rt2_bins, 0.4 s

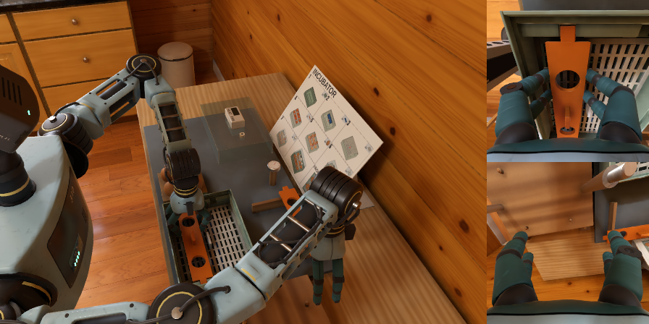R 595 -100 226, 0 0 -100, 0 100 0, 112, tips 19 -66 131, 19 66 131, -19 66 131, -19 -66 131. L 330 167 69, -3 -1 -100, 99 17 -4, 44, tips 19 30 130, 19 -30 131, -19 -30 131, -19 30 131. Base. Camera 388 -524 925, 9 73 -68, 99 -12 0

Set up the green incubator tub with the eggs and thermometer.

0 128 128 128 128 128 128 0 128 128 128 128 128 128 128 128 128 128 128 128 127 128 123 129 127 129 189 128 128 128 128 128 128 128 128 128 128 128 128 128 128 128
